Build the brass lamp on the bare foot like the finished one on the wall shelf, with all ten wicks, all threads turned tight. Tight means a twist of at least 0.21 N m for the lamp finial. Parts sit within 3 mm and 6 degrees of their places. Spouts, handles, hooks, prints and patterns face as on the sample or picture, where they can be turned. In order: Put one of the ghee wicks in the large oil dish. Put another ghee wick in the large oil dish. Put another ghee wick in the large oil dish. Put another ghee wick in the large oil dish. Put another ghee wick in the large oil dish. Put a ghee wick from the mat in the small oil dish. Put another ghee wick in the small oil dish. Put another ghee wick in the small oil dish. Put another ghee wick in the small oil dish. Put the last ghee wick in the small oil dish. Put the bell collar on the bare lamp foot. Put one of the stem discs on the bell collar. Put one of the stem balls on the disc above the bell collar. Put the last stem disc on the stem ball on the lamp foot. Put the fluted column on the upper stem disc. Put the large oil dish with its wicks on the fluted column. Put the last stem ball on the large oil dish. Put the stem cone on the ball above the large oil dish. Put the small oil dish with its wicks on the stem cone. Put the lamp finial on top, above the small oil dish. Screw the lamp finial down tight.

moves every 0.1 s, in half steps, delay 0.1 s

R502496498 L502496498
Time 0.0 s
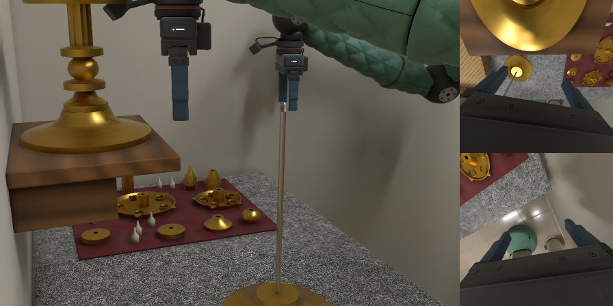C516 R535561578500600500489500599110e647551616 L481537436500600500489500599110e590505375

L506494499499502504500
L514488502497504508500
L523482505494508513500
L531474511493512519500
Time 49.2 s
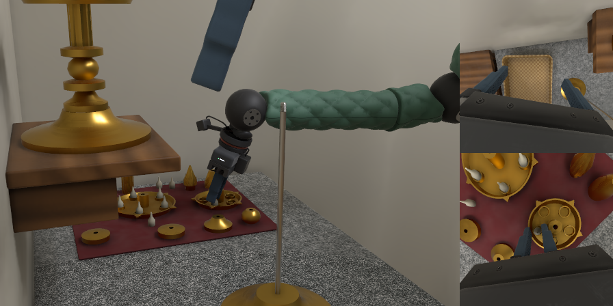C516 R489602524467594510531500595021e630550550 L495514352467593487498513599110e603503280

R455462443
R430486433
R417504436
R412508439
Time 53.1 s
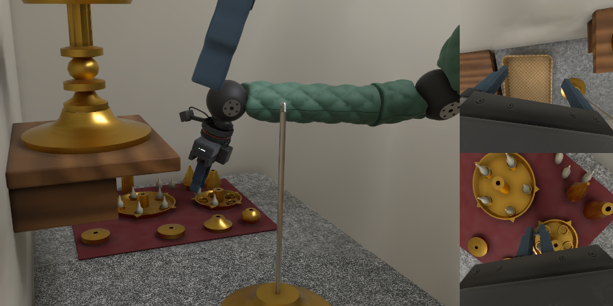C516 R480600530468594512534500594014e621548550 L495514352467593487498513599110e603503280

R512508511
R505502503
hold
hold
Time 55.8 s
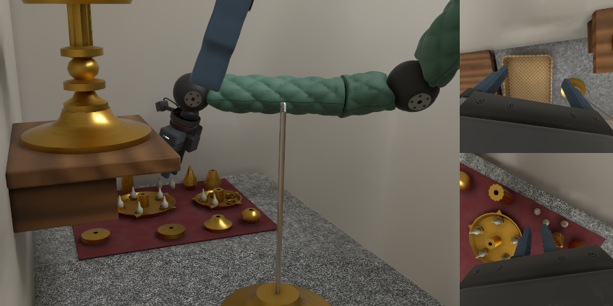C516 R460598552471594517551500586021e603543548 L495515352467593487498513599110e603503280

R478494523502506500500
R489494512
R497496503500502500500
hold
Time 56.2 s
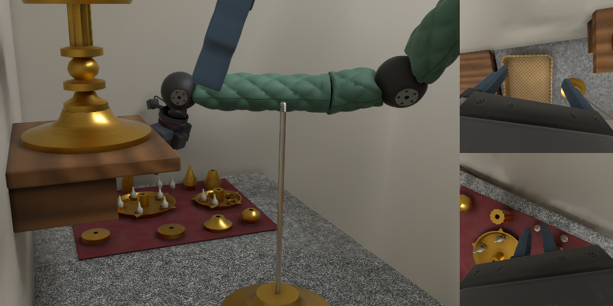C516 R454598557471594519555500584021e597540547 L495514352467593487498513599110e603503280

R502496499
hold
hold
R500514498
R500532498
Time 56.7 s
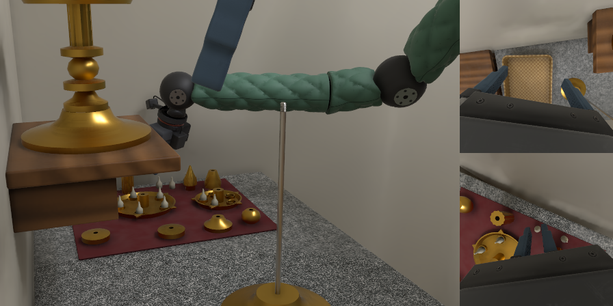C516 R454598557472594519556500583021e597540547 L495514352467593487498513599110e603503280

R501536496
R500526498
R500512498
hold
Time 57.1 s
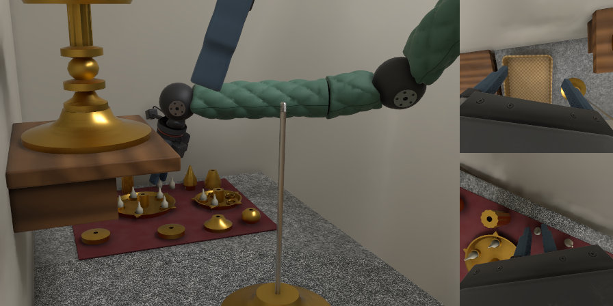C516 R453605557472594519556500583021e596541544 L495514352467593487498513599110e603503280

hold
hold
R504496501500500502492
hold
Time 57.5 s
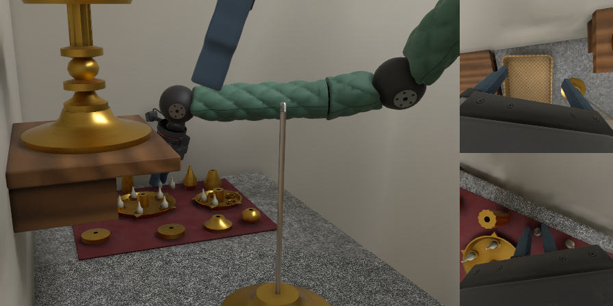C516 R453606557472594519556500583021e596541544 L495514352467593487498513599110e603503280

hold
hold
R502492499
R505474497
R512452493e497492512
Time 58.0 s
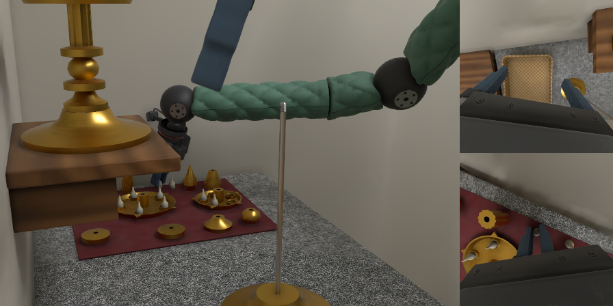C516 R454606557471594519555500583014e596541544 L495514352467593487498513599110e603503280

R534432486502502500500
R559424478500506500500
R583434465500508500500
R594448462500508500500
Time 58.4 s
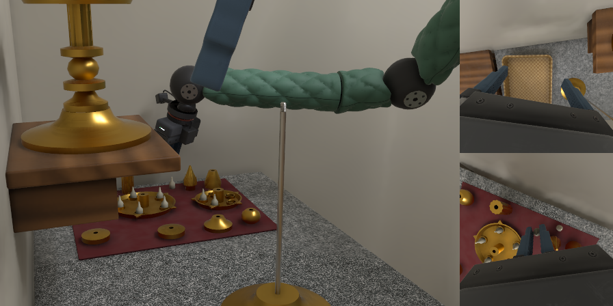C516 R462593554471594520558500582014e603542549 L495514352467593487498513599110e603503280

R606472457500510498500
R604494456500510498500
R602520456500510500500
R599536459500508500500
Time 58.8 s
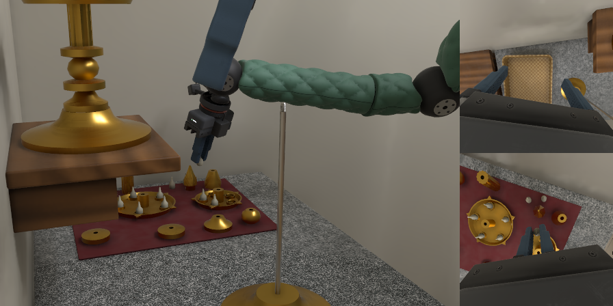C516 R482588545473594522563500578014e620547552 L495514352467593487498513599110e603504280

R578546468500506500500
R556550475500506500500
R533542486
R514530493
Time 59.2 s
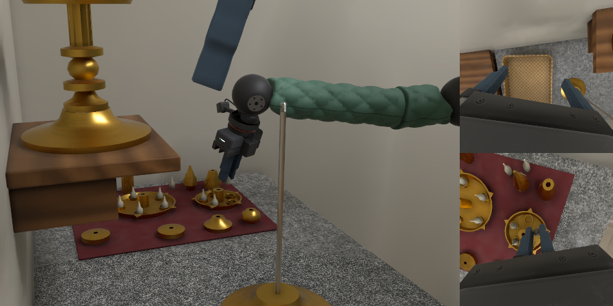C516 R497598540474594523566500575014e635552549 L495514352467593487498513599110e603504280

R504512499
R502502499
hold
hold
hold
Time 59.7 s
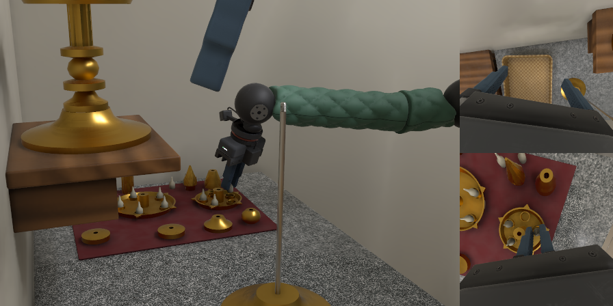C516 R498602539474594523567500575014e637553547 L495514352467593487498513599110e603503280

R502504499
R502512499
R502514499
R502508500
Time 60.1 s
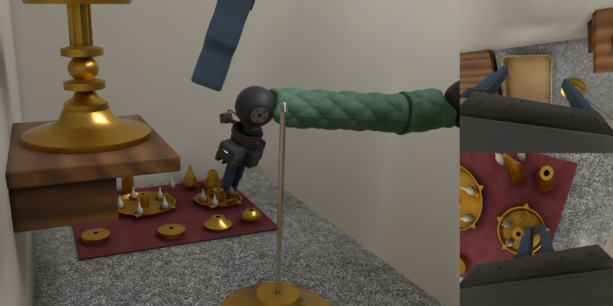C516 R498604539474594523567500575014e637553547 L495514352467593487498513599110e603504280

R502502500
hold
R502496499
hold
R502496499500500500507
hold
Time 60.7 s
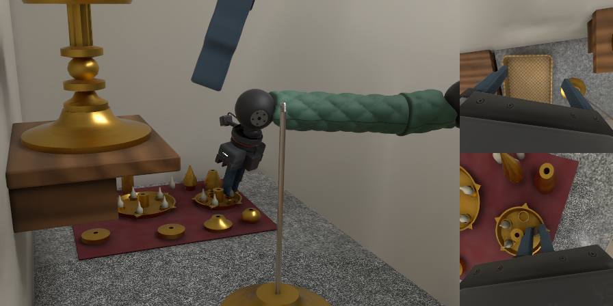C516 R498605539474594523567500575014e638553547 L495514352467593487498513599110e603504280

hold
hold
R502494499
R502476500
R500456506e484490513
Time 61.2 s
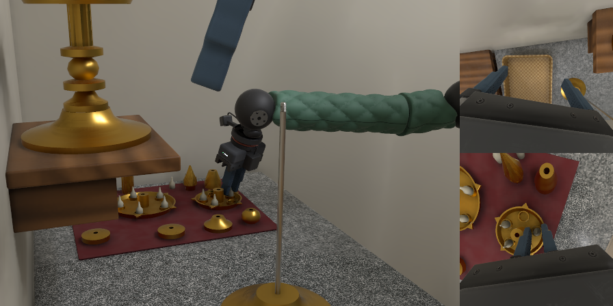C516 R498605539474594523567500575021e637553547 L495514352467593487498513599110e603504280

R497436526500502500500e480484524
R494428548
R480442569500504500500
R462460583500506500500
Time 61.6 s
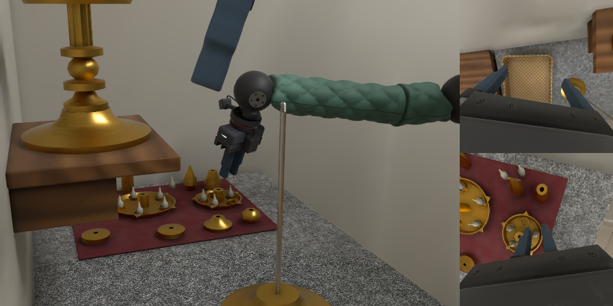C516 R497594544474594523567500574021e636551552 L495514352467593487498513599110e603504280

R438476573500506500500
R415478559500506500500
R405492540500504500500
R412508529500504500500
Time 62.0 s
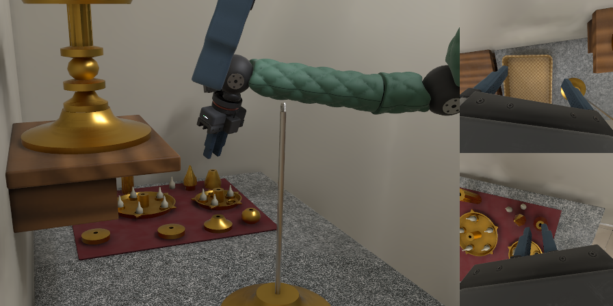C516 R485588560475594524570500571021e624546555 L495514352467593487498513599110e603503280

R439528520
R467542510502502500500
R491542502
R500528498
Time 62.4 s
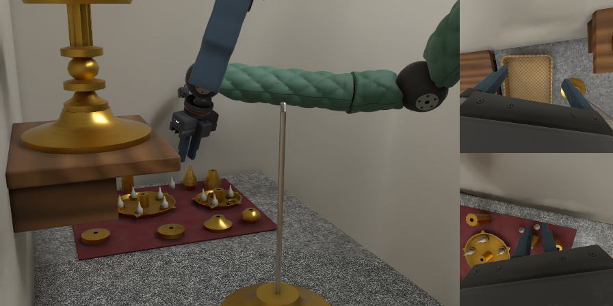C516 R470594565477594525572500570021e611544551 L495515352467593487498513599110e603503280

R502512499
hold
hold
hold
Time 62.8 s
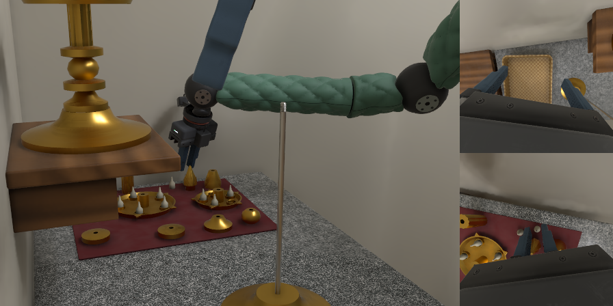C516 R470598565476594525572500570021e610544550 L495514352467593487498513599110e603503280

hold
hold
R502514499
R500532500
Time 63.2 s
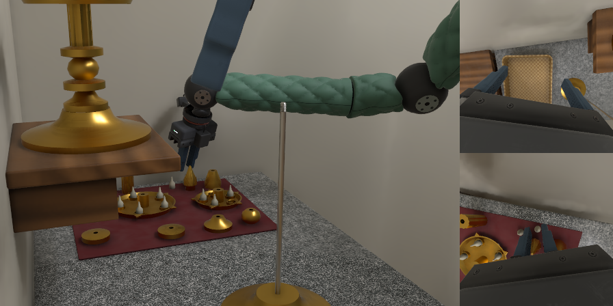C516 R470599565476594525572500570021e610544550 L495514352467593487498513599110e603503280

R500536498
R500524498
R502514499
hold
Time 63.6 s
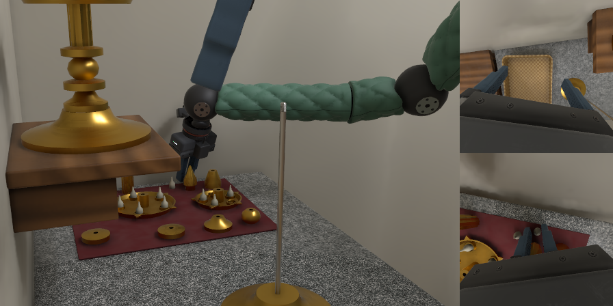C516 R470606565476594525572500570021e610545548 L495514352467593487498513599110e603503280

R502496499
Re486494499
hold
hold
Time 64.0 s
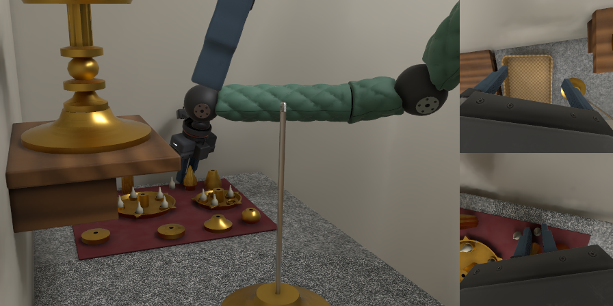C516 R470606565476594525572500570021e610545548 L495514352467593487498513599110e603503280

R502496499500500500491
hold
hold
hold
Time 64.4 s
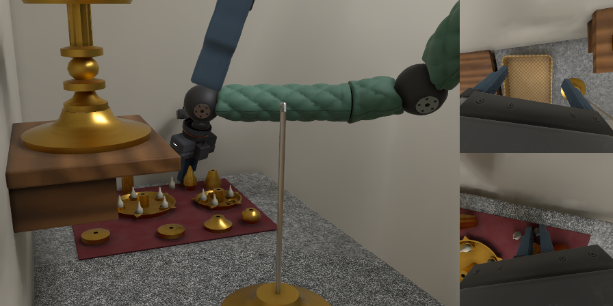C516 R470606564476594525572500570014e610545548 L495514352467593487498513599110e603503280

R502492500
R502478500
R502458499
R505434497
R508418492
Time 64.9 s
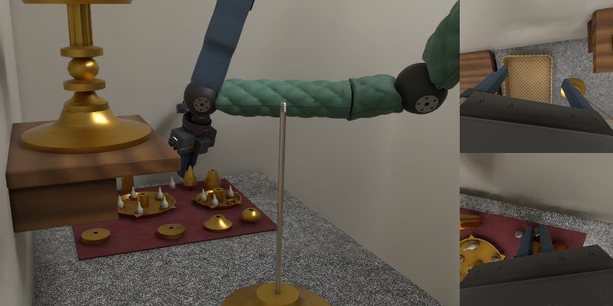C516 R470601565476594525572500570014e610545549 L495514352467593487498513599110e603503280

R521414474
R537428454
R551468439498498500500
R557508430
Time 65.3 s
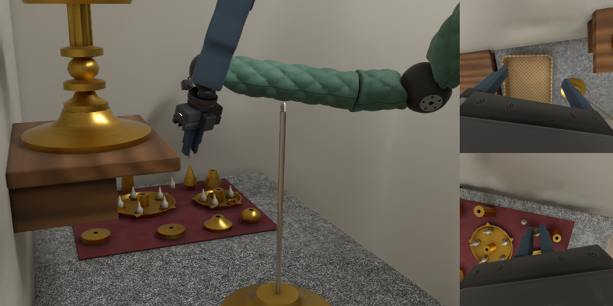C516 R475586558476594525572500570014e613544552 L495514352467593487498513599110e603503280

R552542435500498500500e535524478
R543554443
R536552457500498500500
R530546464
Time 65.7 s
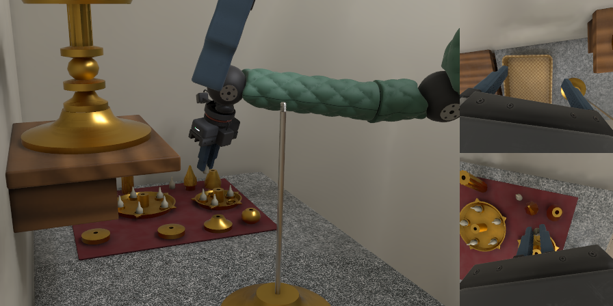C516 R484595546476594524571500571014e623549549 L495514352467593487498513599110e603503280

R520530478500498500500
R512518485
R506506493
hold
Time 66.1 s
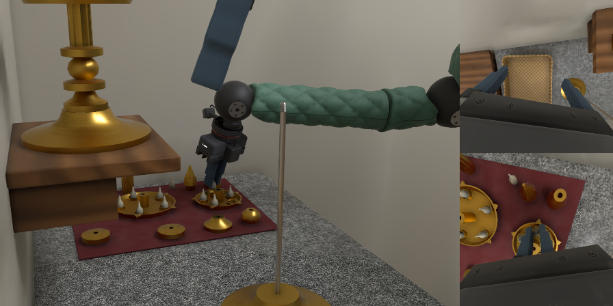C516 R488601542476594524570500572014e627552546 L495514352467593487498513599110e603503280

R502496499
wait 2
R504506499
R504514499
R505516497
R502510499
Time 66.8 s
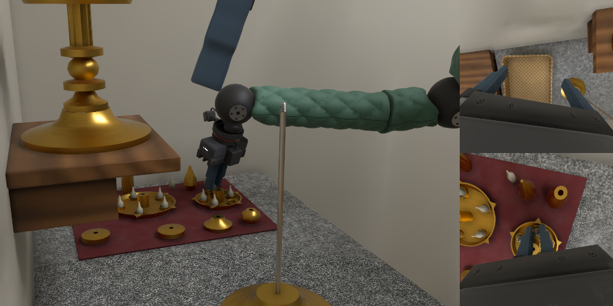C516 R488603541476594524570500572014e627552545 L495514352467593487498513599110e603503280

hold
hold
hold
R504500499500500500507
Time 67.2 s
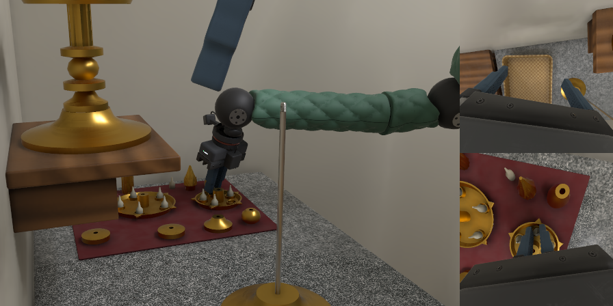C516 R488605541475594524570500572014e627552545 L495514352467593487498513599110e603503280

hold
R502496499
hold
R500484500
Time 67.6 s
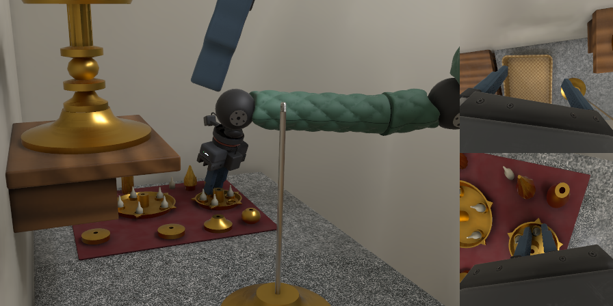C516 R488605541475594524570500572021e628553545 L495514352467593487498513599110e603503280

R498466501
R485444509
R471430517
R451426531
